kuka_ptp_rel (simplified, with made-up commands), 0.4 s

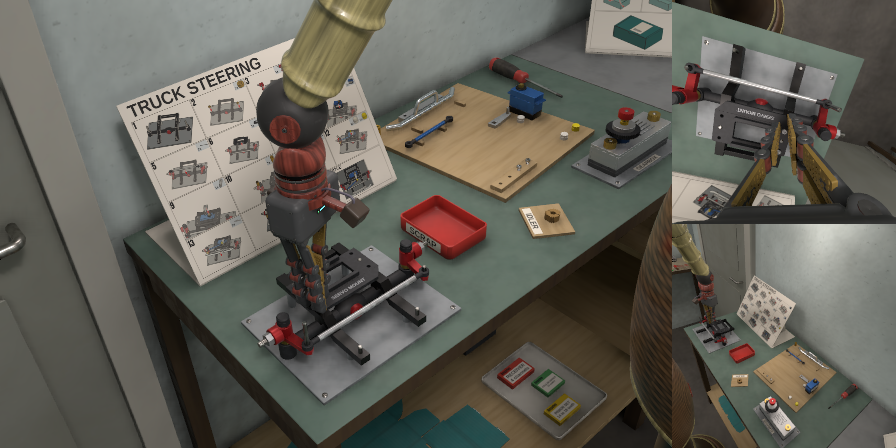R joints -47 33 37 79 1 31 24, 436 440 958, -1 0 -100, -38 93 0, 12. Torso joints 415. Base. Camera -200 773 1621, 68 -40 -61, -55 -83 -7

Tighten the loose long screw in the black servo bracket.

PTP_REL {A1 -0.42, A2 0.14, A3 -0.08, A4 -0.22, A5 -0.66, A6 -0.08, A7 28.67}
GRIP(8.1)
